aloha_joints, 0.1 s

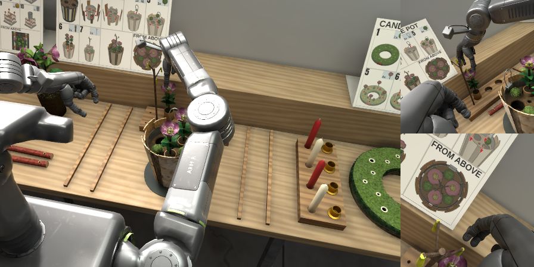R joints 104 8 -107 42 94 -54 37, 707 -61 1087, 0 13 -99, 100 4 0, 66, tips 15 6 124, 24 87 125, 6 87 126, -10 40 66, -22 39 59. L joints 86 50 -56 125 75 -75 63, 419 88 1177, 4 -39 -92, -95 28 -16, 22, tips 15 -21 124, 15 -72 125, 6 -43 74, -10 -41 66, -21 -39 59. Torso joints 327. Base. Camera -194 -288 1796, 68 8 -73, 17 -98 6
[1.495, 0.877, -0.976, 2.185, 1.317, -1.310, 1.103, 0.23, 0.015, -0.021, 0.124, 0.015, -0.072, 0.125, 0.006, -0.043, 0.074, -0.010, -0.041, 0.066, -0.021, -0.039, 0.059, 1.814, 0.146, -1.862, 0.740, 1.649, -0.951, 0.651, 0.69, 0.015, 0.006, 0.124, 0.024, 0.087, 0.125, 0.006, 0.087, 0.126, -0.010, 0.040, 0.066, -0.022, 0.039, 0.059, 0.327, 0.000, 0.000, 0.000]

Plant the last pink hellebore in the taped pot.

[1.494, 0.876, -0.976, 2.185, 1.317, -1.310, 1.102, 0.23, 0.015, -0.021, 0.124, 0.015, -0.073, 0.125, 0.006, -0.043, 0.074, -0.010, -0.041, 0.066, -0.021, -0.039, 0.059, 1.791, 0.148, -1.865, 0.744, 1.634, -0.930, 0.660, 0.69, 0.015, 0.007, 0.124, 0.024, 0.087, 0.125, 0.006, 0.087, 0.126, -0.010, 0.040, 0.066, -0.021, 0.039, 0.059, 0.327, 0.000, 0.000, 0.000]
